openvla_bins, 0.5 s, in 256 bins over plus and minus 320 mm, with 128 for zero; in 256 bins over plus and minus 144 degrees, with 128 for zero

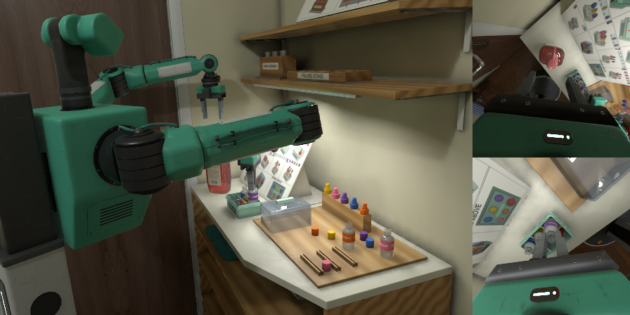R 57 100 1363, 6 97 24, -29 25 -93, 18. L -94 -170 1565, 7 97 25, 90 5 -44, 64. Base. Camera 1347, -6 -97 -25

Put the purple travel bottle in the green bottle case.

129 139 130 128 128 128 27 128 128 128 128 128 128 148 128 128 128
